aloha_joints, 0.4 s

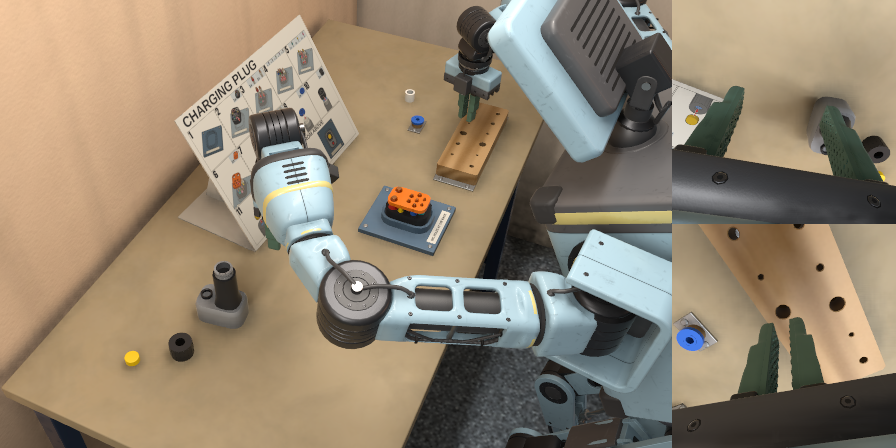R joints 127 58 -96 110 -85 90 -27, 479 -296 88, -1 -1 -100, -98 19 1, 11. L joints 122 37 -79 79 -90 104 54, 590 255 155, 0 0 -100, -22 98 0, 64. Torso joints 386. Base. Camera 42 989 1091, 36 -60 -71, -86 -52 0
[2.130, 0.654, -1.372, 1.379, -1.564, 1.815, 0.951, 0.58, 2.220, 1.011, -1.672, 1.923, -1.483, 1.579, -0.473, 0.10, 0.386, 0.000, 0.000, 0.000]

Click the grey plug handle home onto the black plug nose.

[2.182, 0.677, -1.412, 1.100, -1.603, 1.810, 0.677, 0.58, 2.221, 1.010, -1.671, 1.922, -1.483, 1.580, -0.473, 0.10, 0.385, 0.000, 0.000, 0.000]
